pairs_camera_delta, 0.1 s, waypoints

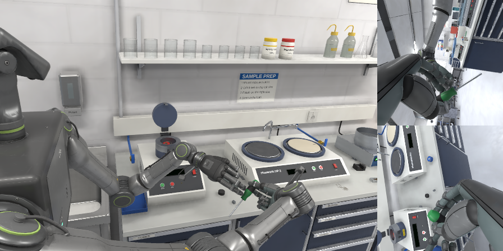R 246 231 1054, -63 -18 75, 51 63 58, 19, tips 18 36 148, 28 72 150, 8 73 149, -12 51 67, -26 50 61. L 181 234 1049, 81 56 16, -23 6 97, 42, tips 18 -26 148, 28 -85 149, 8 -85 149, -12 -48 78, -25 -46 71. Camera 902, 5 -92 -38

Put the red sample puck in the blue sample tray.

R: position x=+0 y=+0 z=+0 rotation rx=+0.0 ry=+0.1 rz=+0.0 grip=-14 thumb thumb_x=+2 thumb_y=+19 thumb_z=-6 index index_x=-2 index_y=-11 index_z=-4 middle middle_x=-1 middle_y=-8 middle_z=-4 ring ring_x=+0 ring_y=+0 ring_z=+0 little little_x=+1 little_y=-1 little_z=+0 | L: position x=-58 y=-59 z=+84 rotation rx=+1.1 ry=-11.1 rz=+7.6 grip=+1 thumb thumb_x=+0 thumb_y=+1 thumb_z=+0 index index_x=-1 index_y=-1 index_z=+0 middle middle_x=+0 middle_y=-1 middle_z=+0 ring ring_x=+0 ring_y=+1 ring_z=-1 little little_x=+0 little_y=+0 little_z=+0
